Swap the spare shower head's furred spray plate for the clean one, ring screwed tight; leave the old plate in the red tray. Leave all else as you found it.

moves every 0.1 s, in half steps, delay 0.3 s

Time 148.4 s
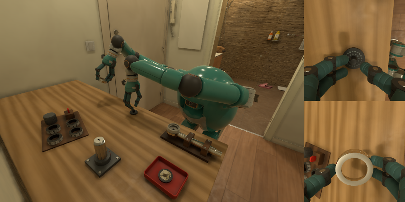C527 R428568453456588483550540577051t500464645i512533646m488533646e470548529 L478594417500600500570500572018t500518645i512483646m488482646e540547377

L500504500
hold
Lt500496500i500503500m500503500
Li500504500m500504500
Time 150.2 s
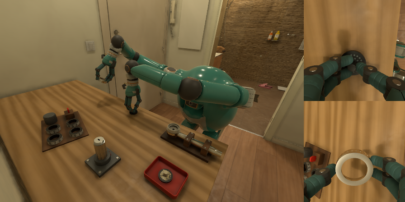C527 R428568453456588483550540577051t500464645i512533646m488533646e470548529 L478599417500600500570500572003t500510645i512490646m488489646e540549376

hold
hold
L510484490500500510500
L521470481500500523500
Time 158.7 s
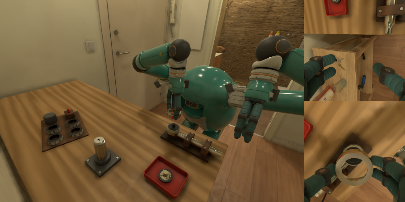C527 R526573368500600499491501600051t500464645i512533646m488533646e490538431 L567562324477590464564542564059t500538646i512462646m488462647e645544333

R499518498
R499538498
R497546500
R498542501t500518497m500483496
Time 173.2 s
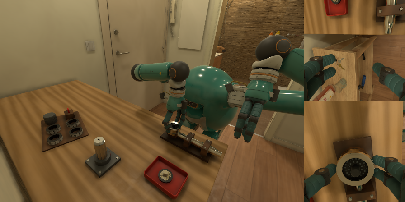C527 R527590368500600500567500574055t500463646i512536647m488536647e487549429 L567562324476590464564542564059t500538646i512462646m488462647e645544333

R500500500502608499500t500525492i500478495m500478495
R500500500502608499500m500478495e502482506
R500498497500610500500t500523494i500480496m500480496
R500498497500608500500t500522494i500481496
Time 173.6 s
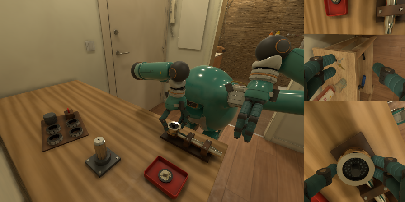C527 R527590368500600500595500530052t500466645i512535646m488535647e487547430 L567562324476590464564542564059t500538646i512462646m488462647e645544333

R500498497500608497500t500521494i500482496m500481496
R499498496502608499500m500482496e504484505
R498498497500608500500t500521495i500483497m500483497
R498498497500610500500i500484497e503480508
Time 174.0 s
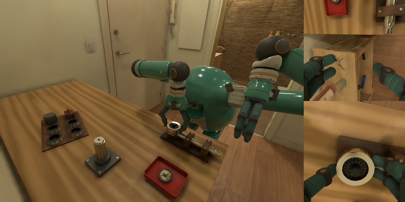C527 R527590368500600500587500451051t500466645i512534646m488535647e487544431 L567562324476590464564542564059t500538646i512462646m488462647e645544333

R498498497500608500500t500521495m500484497
R498498497500608500500
R498498497499608498500t500521495i500486497m500485497e505478506
R498498497500610497500
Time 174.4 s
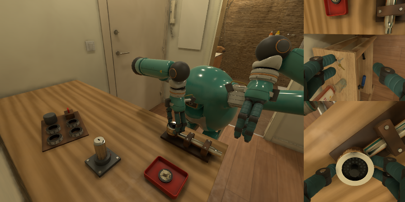C527 R527590368500600500523500403052t500465645i512534646m488534647e488541432 L567562324476590464564542564059t500538646i512462646m488462647e645544333

R498500497502610499500
R498498497500608500500e507476510
R499498498500608500500
R499498498502608499500
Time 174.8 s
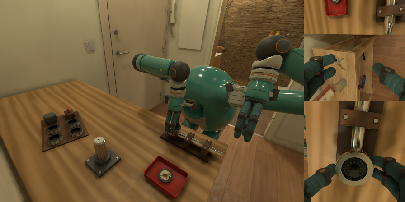C527 R527590368500600500445500417052t500465645i512533646m488534647e489537433 L567562324476590464564542564059t500538646i512462646m488462647e645544333

R499498498502608499500e510478507
R499498498500608500500
R499498498499600498500e512474509
R499498498500564497500
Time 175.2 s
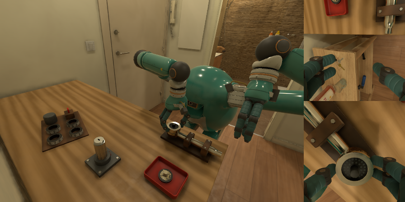C527 R527591368500600500401500483052t500464645i512533646m488534646e491533434 L567562324476590464564542564059t500538646i512462646m488462647e645544333

hold
hold
hold
Rt500510498i500493499m500493499
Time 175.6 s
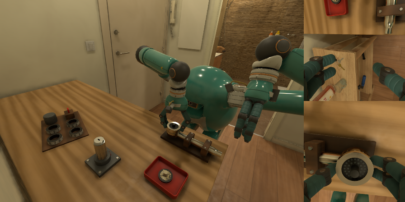C527 R527591368500600500413500549052t500465645i512533646m488534646e493528435 L567562324476590464564542564059t500538646i512462646m488462647e645544333

Rt500501500i500499500m500499500
Rt500498500i500501500m500501500
Rt500497500i500503500m500502500
Rt500497500i500504500m500504500
R500500500500500500500t500496500i500505500m500505500
Rt500498500
Ri500502500m500502500
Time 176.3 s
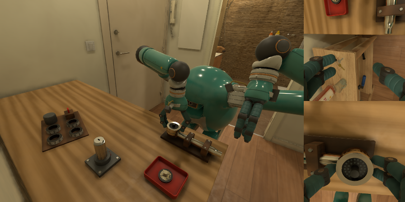C527 R527590368500600500414500550057t500462646i512536647m488536647e493528435 L567562324476590464564542564059t500538646i512462646m488462647e645544333

hold
hold
R500500500500476500500
R500500500498432501500
R500500500498402501500
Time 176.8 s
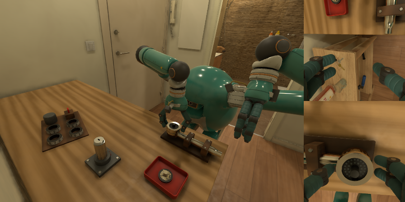C527 R527590368500600500414500550063t500459646i512540647m488540647e493528435 L567562324476590464564542564059t500538646i512462646m488462647e645544333

R498500501498394501500e491518495
R500500500498392501500
R500500500498394501500
R500502500498392501500e492520493
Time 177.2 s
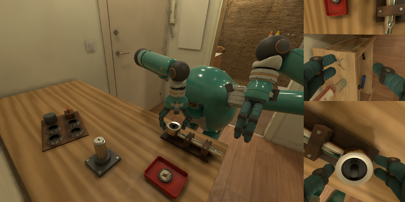C527 R527590368500600500400500498063t500459646i512540647m488540647e491531434 L567562324476590464564542564059t500538646i512462646m488462647e645544333

R498502501498392501500
R500500500498392501500
R500500500500392503500e497518492
R500500500500392503500
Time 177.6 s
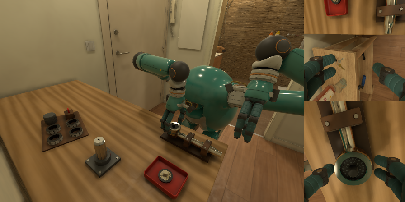C527 R527590368500600500433500426063t500459646i512540647m488540647e489536433 L567562324476590464564542564059t500538646i512462646m488462647e645544333

R500500500500392500500e498514494
R500502500500392500500
R500500500498394501500
R500500500498392501500e498514494
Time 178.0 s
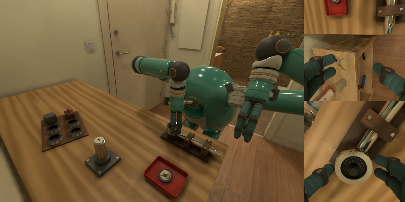C527 R527590368500600500509500400063t500459646i512540647m488540647e488540432 L567562324476590464564542564059t500538646i512462646m488462647e645544333

R500502500498392501500
R500500500498394501500
R498500501498392501500e499510496
R500500500498392501500
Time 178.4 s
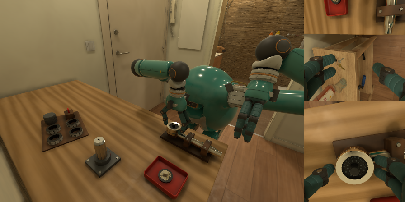C527 R527590368500600500572500431063t500459646i512540647m488540647e487544431 L567562324476590464564542564059t500538646i512462646m488462647e645544333

R500500500498392501500
R500500500500392503500e501514494
R500500500500392503500
R500500500500392500500t500508500i500492500m500492500e502498499
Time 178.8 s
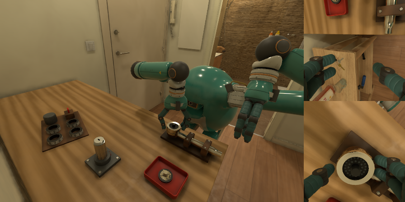C527 R527590368500600499599500515063t500459646i512540647m488540647e486547430 L567562324476590464564542564059t500538646i512462646m488462647e645544333

R500500500500392500500t500504500i500497500m500497500e501486504
R500500500498418501500t500513498i500490499m500490499
R500500500498462501500t500500499i500495500m500501500
R500500500500514500500t500502500i500498500m500498500
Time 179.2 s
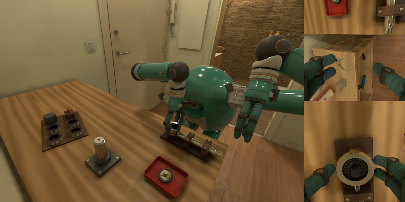C527 R527590368500600500556500583057t500463646i512537647m488537647e487549429 L567562324476590464564542564059t500538646i512462646m488462647e645544333

R500500500502566499500t500514497i500491498m500490498e501488504
R502500499502598499500t500526493i500483496m500480496
R502500499500606500500t500530490i500477494m500476494
R502500499500608500500e502482506
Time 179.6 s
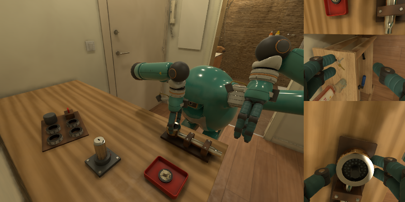C527 R527590368500600500545500590054t500464645i512535647m488536647e487548430 L567562324476590464564542564059t500538646i512462646m488462647e645544333

R502498499500610500500t500529490i500476494m500476494
R500498497500608500500t500528491i500477494
R500498497500608497500e504482505
R501498494499608498500
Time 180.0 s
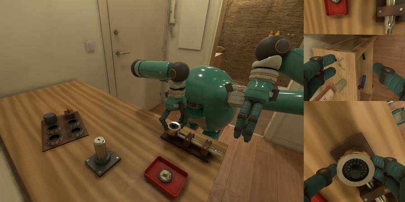C527 R526591368500600500596500530051t500467645i512534646m488535646e487544431 L567562324476590464564542564059t500538646i512462646m488462647e645544333

R501498494500606500500
R499498496500608500500
R498498494500608500500
R498498494500608500500i500478495m500478495
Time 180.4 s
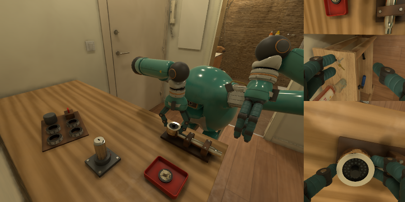C527 R527591368500600500587500451051t500466645i512534646m488535646e487541432 L567562324476590464564542564059t500538646i512462646m488462647e645544333

R496498495499608498500
R496498495499608498500e505480506
R496498495502608499500
R495498496502608499500e509478505
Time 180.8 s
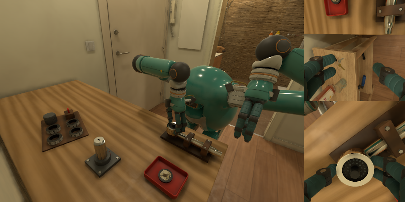C527 R527591368500600500523500403051t500466645i512533646m488534646e488539432 L567562324476590464564542564059t500538646i512462646m488462647e645544333

R495498496502608499500
R495498496500610500500
R496498498500610500500e510474507
R494498499502608499500t500528491i500480495
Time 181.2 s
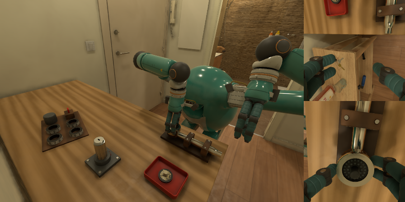C527 R527591368500600500445500416051t500466645i512533646m488534646e490535433 L567562324476590464564542564059t500538646i512462646m488462647e645544333

R496498498502608499500
R496498501502584499500
R496498501500540497500
R496498505502514499500
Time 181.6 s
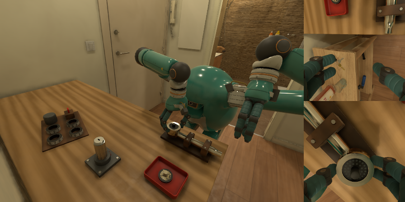C527 R527591367500600500401500484051t500466645i512533646m488535646e492530435 L567562324476590464564542564059t500538646i512462646m488462647e645544333

R498498507t500527492i500483496
hold
Rt500514497i500491498m500489498
Rt500500499i500499500m500499500
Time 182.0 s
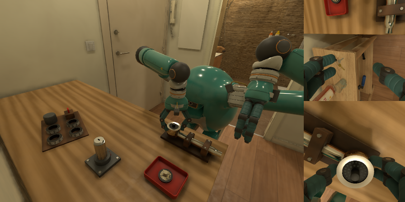C527 R527591367500600500401500510050t500466645i512531646m488535646e493528435 L567562323476590464564542564059t500538646i512462646m488462647e645544333

Rt500499500i500501500m500501500
Rt500498500i500503500m500503500
Rt500498500i500503500m500504500
Rt500495500i500508500m500507500
Rt500494500i500509500m500504500
